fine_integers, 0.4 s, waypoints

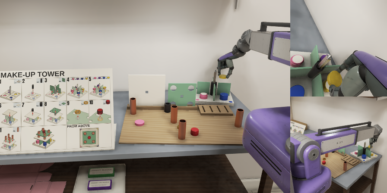R 800 -56 125, 0 0 -100, 88 48 0, 15, tips 15 22 122, 15 72 123, 7 33 70, -8 29 64, -17 31 57. Base. Camera -376 524 538, 91 -13 -39, -14 -99 -1
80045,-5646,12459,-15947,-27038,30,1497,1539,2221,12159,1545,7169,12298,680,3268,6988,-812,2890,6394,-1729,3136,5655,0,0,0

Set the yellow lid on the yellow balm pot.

82081,-6768,6284,-14074,-28128,-2,114,1606,3634,11860,1702,5717,12065,678,3294,6967,-856,2923,6254,-1664,3137,5734,2,-3,0
